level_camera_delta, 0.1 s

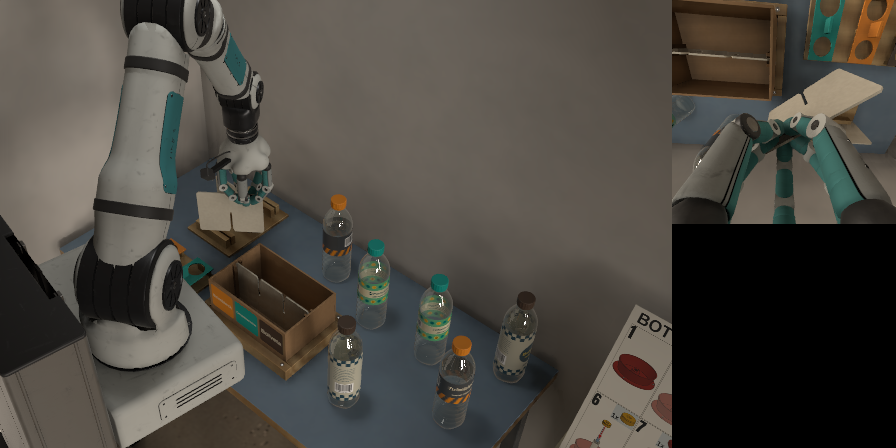R -153 1072 1265, 0 100 1, 3 -1 100, 9, tips 0 -11 146, 11 -5 146, 8 11 145, -7 11 146, -12 -5 145. Base. Camera 1294, 2 67 74, 100 -2 0

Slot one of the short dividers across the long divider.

R519496477499481500491t500500499i497502498m499497499r502497499l502502499 B500500500
